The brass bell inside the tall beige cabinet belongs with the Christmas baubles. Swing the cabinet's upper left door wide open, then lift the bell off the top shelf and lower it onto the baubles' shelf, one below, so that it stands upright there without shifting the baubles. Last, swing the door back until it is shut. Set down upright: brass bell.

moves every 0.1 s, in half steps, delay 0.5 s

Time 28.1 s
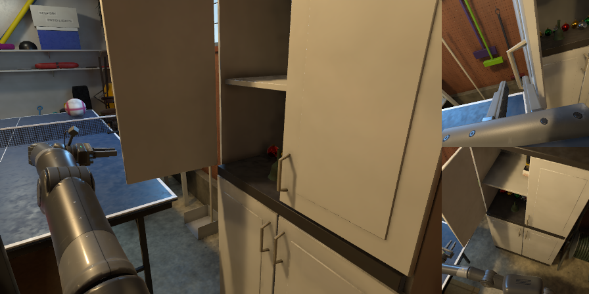C519 R402586490584515553554500416027e417568381

hold
hold
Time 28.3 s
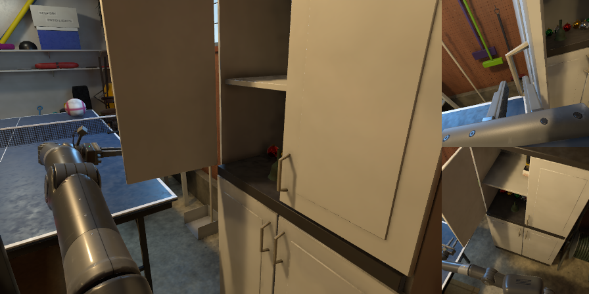C519 R406587492583515553554500416027e418567382

R497498500500500500473
hold
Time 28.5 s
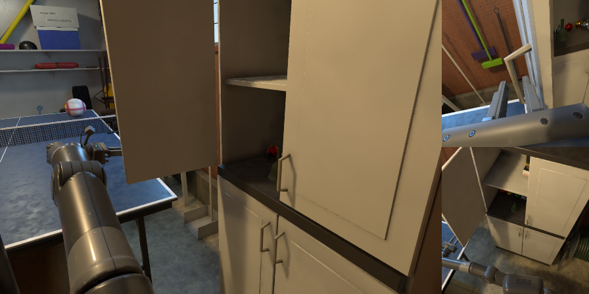C519 R410588495583515553554500416027e421567383

R500500500
hold
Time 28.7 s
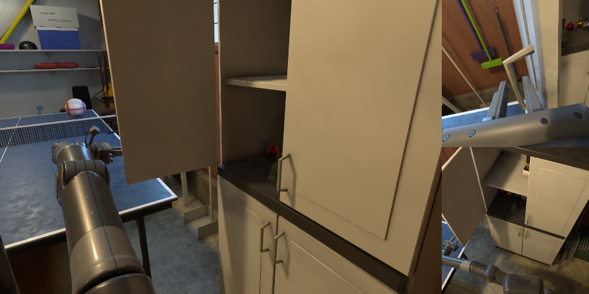C519 R413588497584515553553500415027e422567384

hold
hold
